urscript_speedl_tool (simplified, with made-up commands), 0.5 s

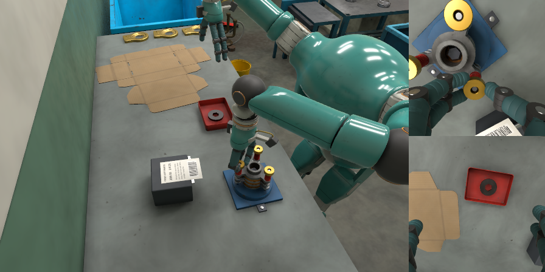R 16 444 874, 0 100 0, 41 0 -91, 126, tips 0 -75 146, 12 74 147, -12 74 147. L 87 595 503, -1 100 -1, -50 -1 -87, 16, tips 0 16 144, 12 -17 146, -12 -18 146. Base. Camera 715, -1 70 72, 100 1 0

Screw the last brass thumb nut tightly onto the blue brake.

right: speedl(in_tool([0.000, 0.000, 0.000, 0.00, 0.00, 0.00]), a=5)
right: rq_move(0)
right: set_thumb([0.000, 0.000, 0.000])
right: set_index([0.000, 0.000, 0.000])
right: set_middle([0.000, 0.000, 0.000])
left: speedl(in_tool([-0.004, -0.003, 0.002, 0.01, 0.00, 2.11]), a=5)
left: rq_move(251)
left: set_thumb([0.000, 0.006, 0.003])
left: set_index([0.000, -0.005, 0.003])
left: set_middle([0.000, -0.004, 0.002])
set_base([0.000, 0.000, 0.000])
